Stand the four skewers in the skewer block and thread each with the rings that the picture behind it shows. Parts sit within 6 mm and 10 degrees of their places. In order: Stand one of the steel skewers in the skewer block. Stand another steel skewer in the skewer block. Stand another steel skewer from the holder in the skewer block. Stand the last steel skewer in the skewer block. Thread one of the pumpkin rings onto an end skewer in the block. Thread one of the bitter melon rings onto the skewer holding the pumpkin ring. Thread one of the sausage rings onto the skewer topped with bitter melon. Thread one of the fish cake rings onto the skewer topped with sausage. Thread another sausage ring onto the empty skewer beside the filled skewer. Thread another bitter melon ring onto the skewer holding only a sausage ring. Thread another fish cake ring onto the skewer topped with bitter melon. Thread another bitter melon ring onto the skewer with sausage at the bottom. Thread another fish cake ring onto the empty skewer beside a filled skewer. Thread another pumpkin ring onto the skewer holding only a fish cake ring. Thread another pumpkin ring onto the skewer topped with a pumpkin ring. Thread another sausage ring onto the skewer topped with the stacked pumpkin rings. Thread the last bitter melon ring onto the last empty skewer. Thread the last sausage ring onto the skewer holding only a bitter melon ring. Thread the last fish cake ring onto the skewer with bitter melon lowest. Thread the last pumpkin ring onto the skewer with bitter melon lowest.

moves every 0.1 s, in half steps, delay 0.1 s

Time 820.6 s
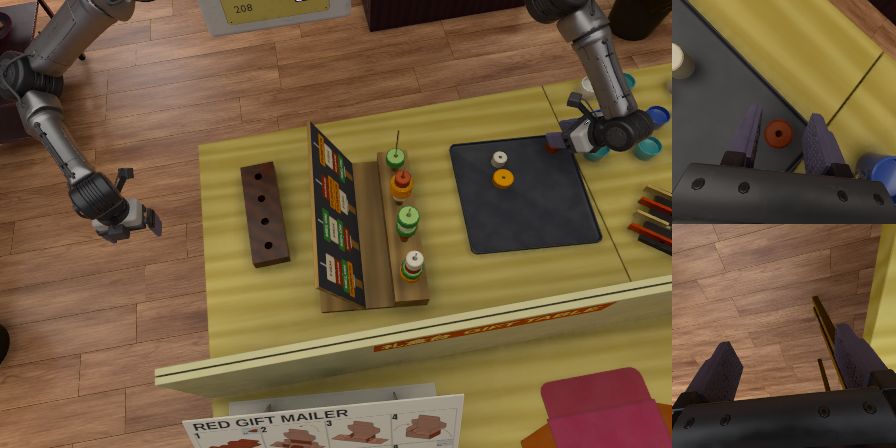C566 R370741355500600500599500517094e323684421 L623746423455574549574500567043e603671458

L498500499
L498502499
hold
hold
hold
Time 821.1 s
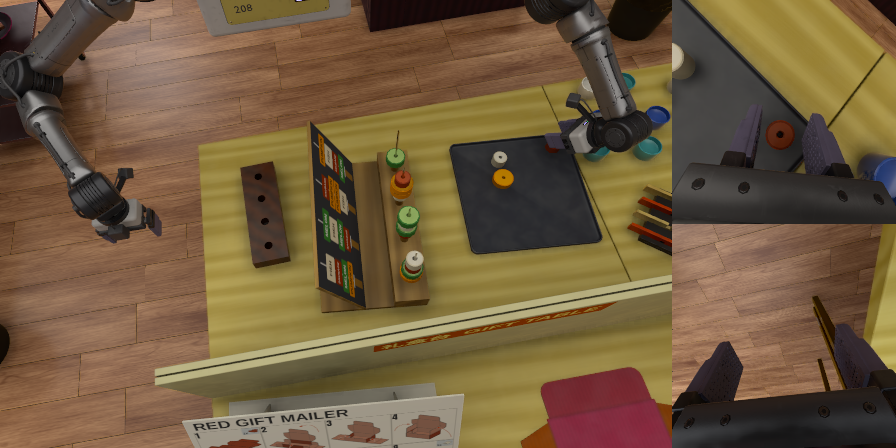C566 R370741355500600500599500517094e323684421 L623746422455575549574500567043e603671458

L500516500
L500532500500500500497
L498540499
L500536500
L502522501
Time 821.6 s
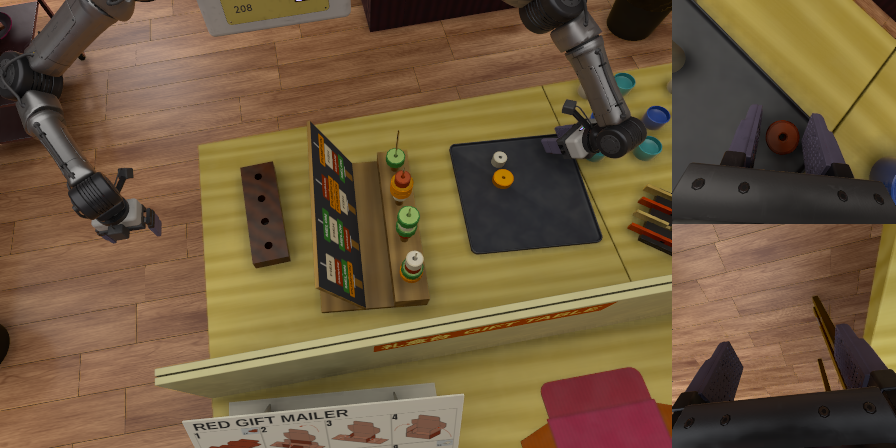C566 R370741355500600500599500517094e323684421 L623754422455574549574500567043e601677454

hold
hold
L500500500500500500488
L500500500
hold
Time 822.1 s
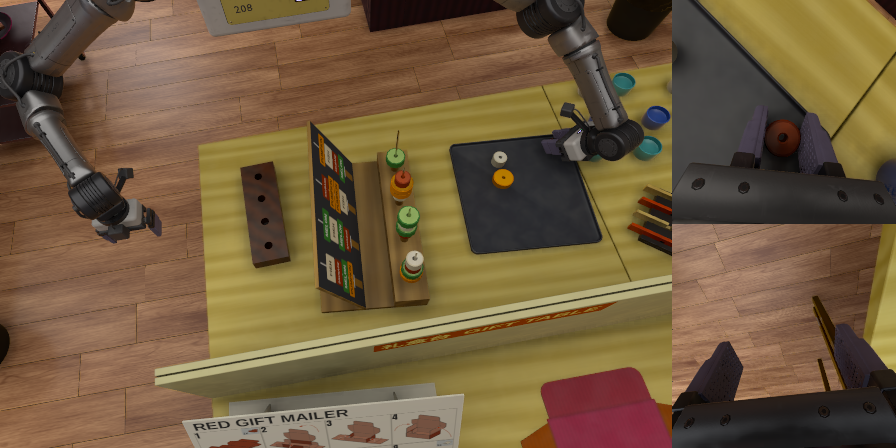C566 R370741355500600500599500517094e323684421 L623755423455574549574500567032e600677454

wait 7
L502498501
hold
hold
hold
L498472499500496500500
L495444497500492500500e521454527
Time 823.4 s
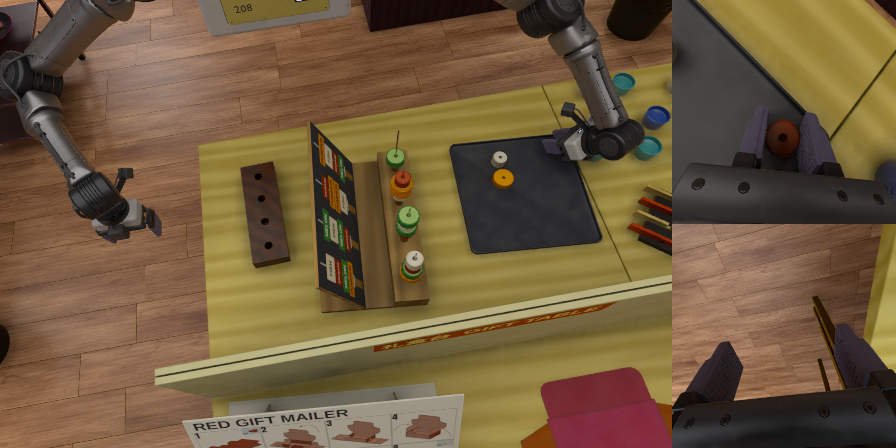C566 R370741355500600500599500517094e323684421 L623754423455574549574500568031e601676455

L478424494500486500500
L451418489500482500500
L423428484502482501500
L406444481501484503500
L398452479501484503500
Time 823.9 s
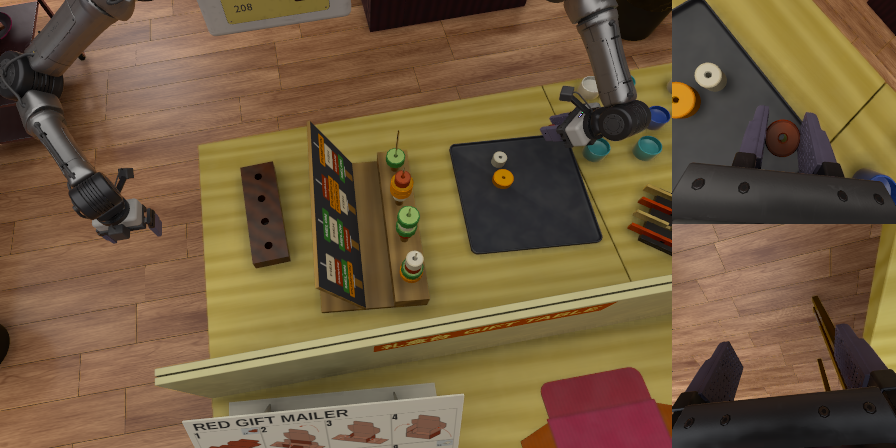C566 R370741355500600500599500517094e323684421 L611735420449575543564499577031e607659466

L397452478499482502500
L400452477499482502500
L398452479499482502500
L397452478502482501500
L398452476502482501500
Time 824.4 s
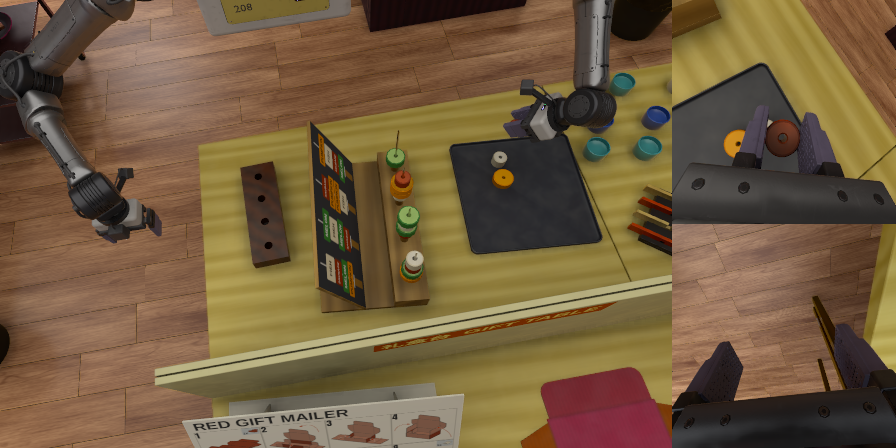C566 R370741355500600500599500517094e323684421 L584722414443575534552500586031e609649471

L398452476499482502500
L398452476499484502500
L400452477499484502500
L400452477499482502500
L398452476499482502500
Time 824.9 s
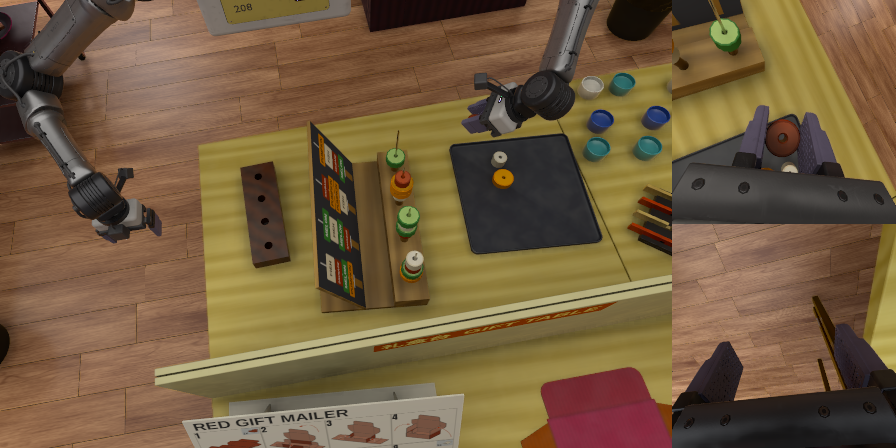C566 R370741355500600500599500517094e323684421 L557709408439575525538500593031e609649469

L398454476499484502500
L398458476499486502500
L398464476499484502500
L404474477500484500500e486554450
L415488482500484500500
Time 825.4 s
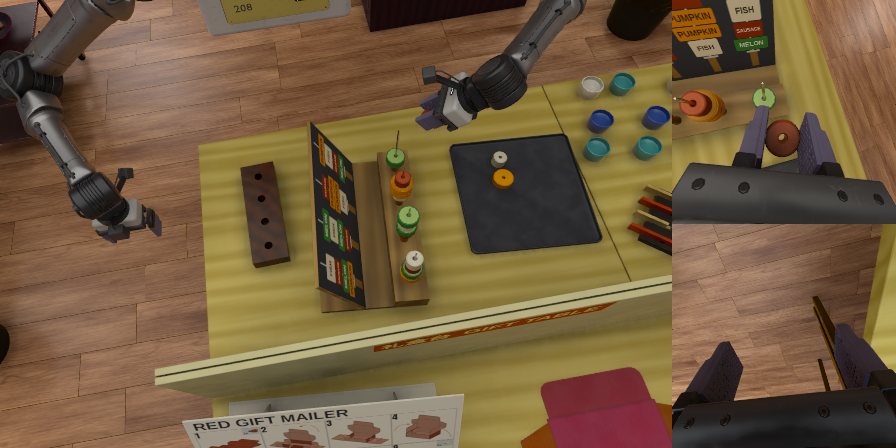C566 R370741355500600500599500517094e323684421 L529698402435575516524500597031e606662459

L446508489
L474524496499496502500
L492520498
hold
hold
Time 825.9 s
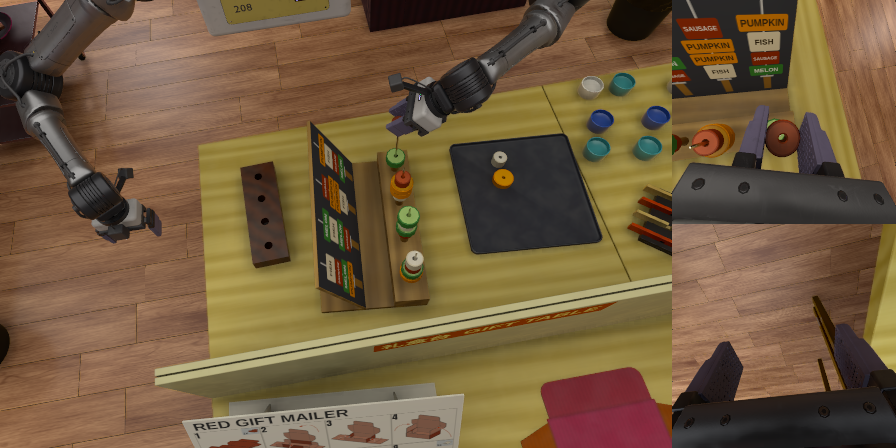C566 R370741355500600500599500517094e323684421 L519701400434574512518500598031e604668455

hold
L502504501
L501510503
L499516502
L500522500
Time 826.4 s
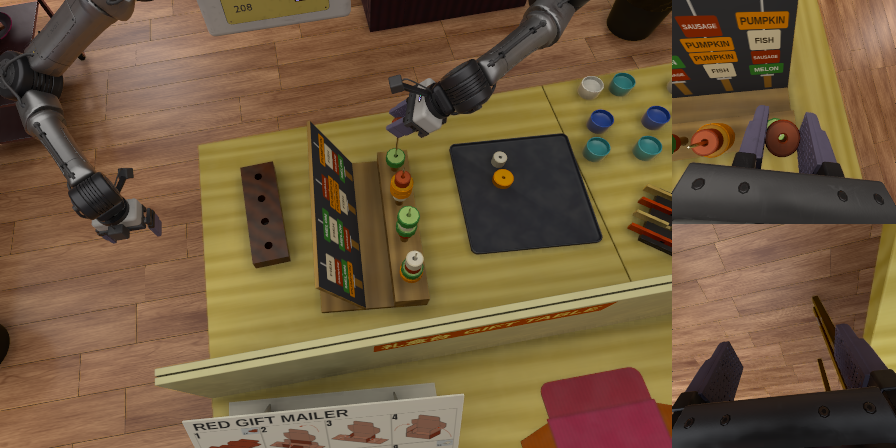C566 R370741355500600500599500517094e323684421 L519702400434574512518501598031e604669456

L500536500
L500552500
L499570502
L498578503
L499576502
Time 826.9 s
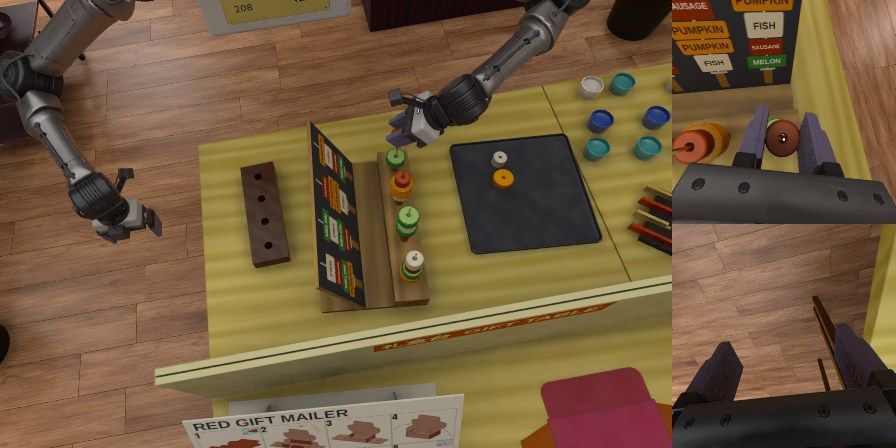C566 R370741355500600500599500517094e323684421 L519715400434574512518501598031e602674457

L499572502
L499556502
L499538502501500498513
L501522503
hold
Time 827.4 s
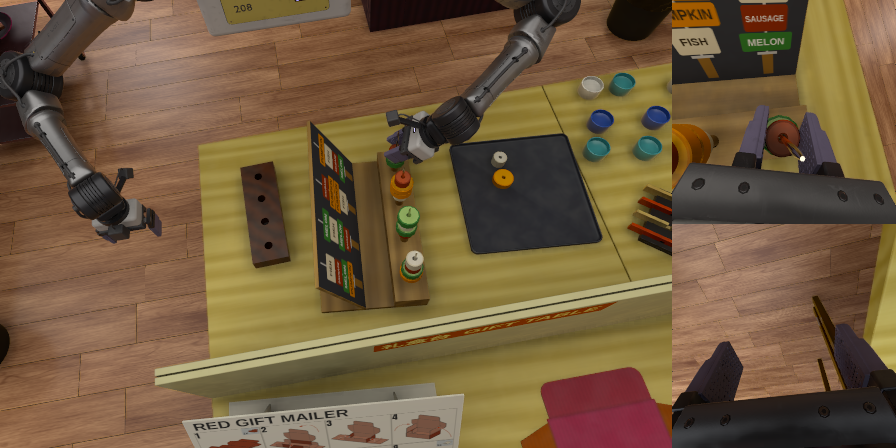C566 R370741355500600500599500517094e323684421 L519728400434574512518500598031e600679457

hold
hold
hold
hold
hold
